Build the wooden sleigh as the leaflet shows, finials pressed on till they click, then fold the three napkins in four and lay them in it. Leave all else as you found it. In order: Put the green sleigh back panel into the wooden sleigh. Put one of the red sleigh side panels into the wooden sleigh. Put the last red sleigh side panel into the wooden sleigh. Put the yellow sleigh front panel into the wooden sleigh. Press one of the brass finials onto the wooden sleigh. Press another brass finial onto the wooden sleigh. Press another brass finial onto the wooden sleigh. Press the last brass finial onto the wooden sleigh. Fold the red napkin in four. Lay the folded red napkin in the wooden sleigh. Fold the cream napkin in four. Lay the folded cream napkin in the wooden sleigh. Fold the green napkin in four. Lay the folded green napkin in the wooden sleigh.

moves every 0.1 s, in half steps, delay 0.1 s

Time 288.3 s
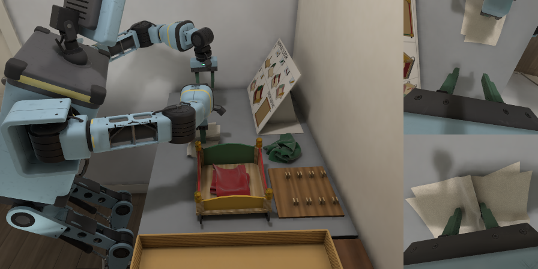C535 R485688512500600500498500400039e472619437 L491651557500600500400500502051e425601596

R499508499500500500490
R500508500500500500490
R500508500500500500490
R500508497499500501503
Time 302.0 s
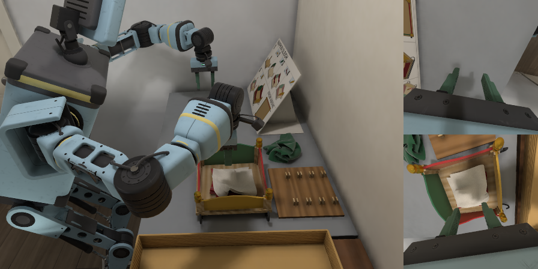C535 R506645432500600509499509400049e463603366 L492651557500600500400500502051e425601596

R496488521486500500500
R499494510492500500500
hold
hold
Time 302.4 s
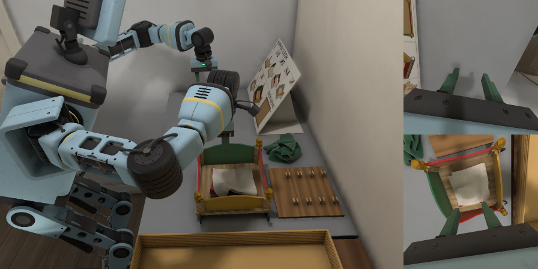C535 R505642436500600499499499400049e466602371 L492651557500600500400500502051e425601596

R503500508501506499500
R505498521503514497497
R509494537503522494500
R513490549503528491500
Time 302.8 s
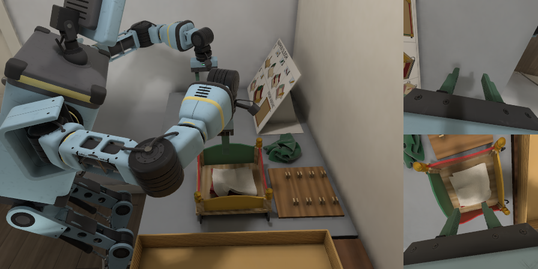C535 R506642439502600500492501400046e468601373 L492651557500600500400500502051e425601596

R515488556503532489500
R516488558503534489496
R516488558503536489500
R516490558504536487500
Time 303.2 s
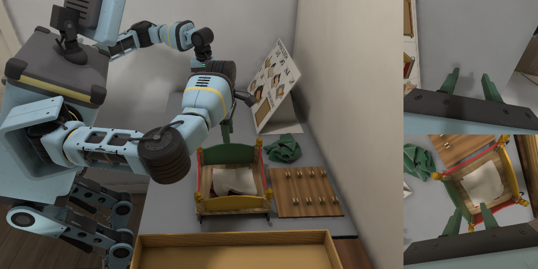C535 R509640451509600501468504405042e472599383 L492651557500600500400500502051e425601596

R516492552504536487500e513486544
R516494546504534487497e509486537
R516498535506534489500
R516504527508534489500
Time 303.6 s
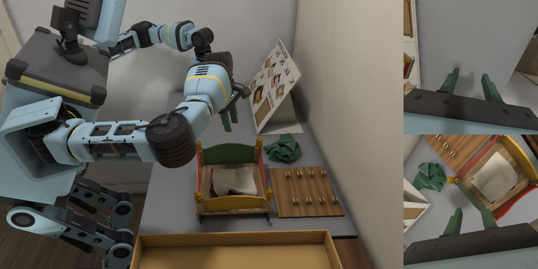C535 R512638462518598500445510417039e474597391 L492651557500600500400500502051e425601596

R516510521508534489500
R516508521508534489500
R516506521508536489500
R516508521508536489497
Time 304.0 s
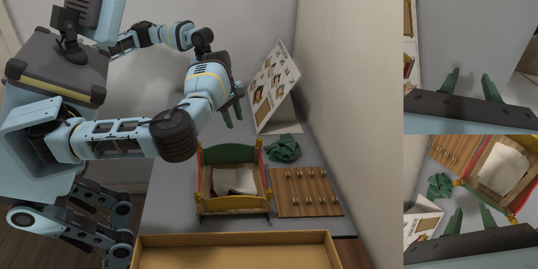C535 R516639466526596500427520435039e475598395 L492651557500600500400500502051e425601596

R516508521508534489500
R514506520507534487500
R514506520507534487500
R516508521508534489500
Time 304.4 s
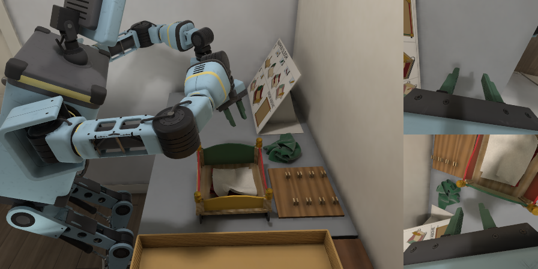C535 R519641471535594498415530458036e476599400 L492651557500600500400500502051e425601596

R516508521508534489500
R516506518508534489500
R514506520508534489500
R514506520508536489497
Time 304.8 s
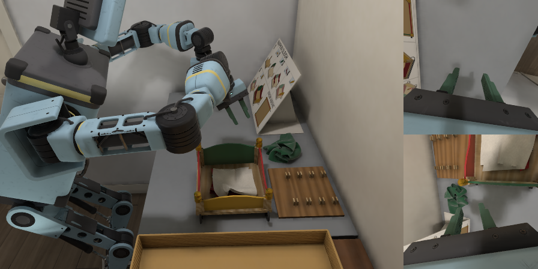C535 R522642475541591494410539483036e477600406 L492651557500600500400500502051e425601596

R514508520508536489500
R514508520507534487500
R514506520507534487500
R516508518508534489500
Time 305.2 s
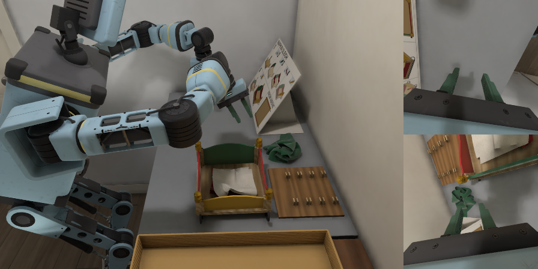C535 R526644479546588488412547509036e477601413 L492651557500600500400500502051e425601596

R523518514507530487500
R531528508504526484500
R541542498500516483500
R547552489496506482500
